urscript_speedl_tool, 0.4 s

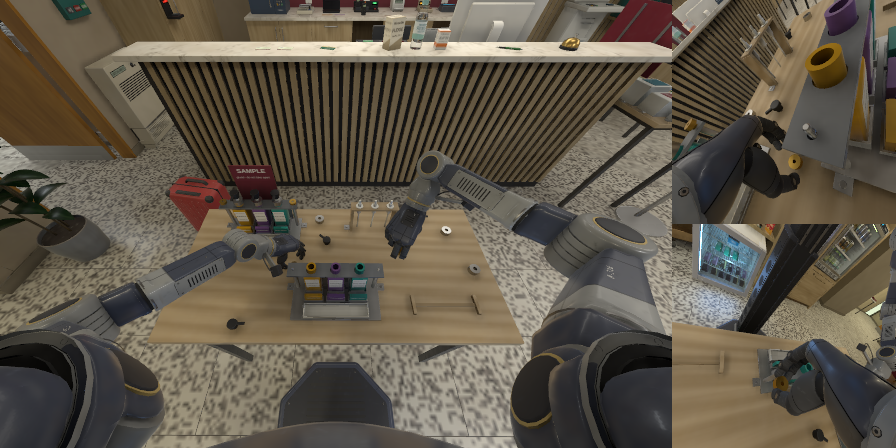R 183 542 327, 0 100 0, -56 0 -83, 15, tips 16 30 124, 24 59 125, 6 61 126, -10 43 56, -22 42 51. L -149 683 373, 0 100 0, -71 0 -71, 44, tips 15 -17 124, 24 -76 125, 6 -76 125, -10 -40 66, -21 -39 59. Base. Head 0 52. Camera 725, 0 79 61, 100 0 0

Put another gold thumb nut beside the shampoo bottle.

speedl(in_tool([-0.070, 0.128, 0.038, 0.00, 0.01, -1.10]), a=5) # right
rq_move(253) # right
set_thumb([0.000, 0.000, 0.000]) # right
set_index([0.000, 0.000, 0.000]) # right
set_middle([0.000, 0.000, 0.000]) # right
set_ring([0.000, 0.000, 0.000]) # right
set_little([0.000, 0.000, 0.000]) # right
speedl(in_tool([-0.001, 0.001, 0.000, 0.00, 0.00, 0.00]), a=5) # left
rq_move(138) # left
set_thumb([0.000, 0.000, 0.000]) # left
set_index([0.000, 0.000, 0.000]) # left
set_middle([0.000, 0.000, 0.000]) # left
set_ring([0.000, 0.000, 0.000]) # left
set_little([0.000, 0.000, 0.000]) # left
set_base([0.000, 0.000, 0.000])
set_head([0.00, 0.00])
